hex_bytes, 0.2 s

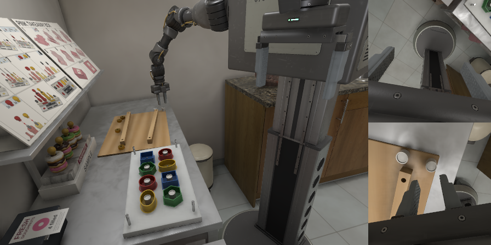R -177 430 1208, 0 100 -1, 82 0 57, 34. L 185 111 351, 0 100 0, -61 0 79, 110. Base. Camera 506, -4 44 90, 100 8 0

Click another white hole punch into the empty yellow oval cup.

84582C89C81080A826B1D800800800800800800000800800800
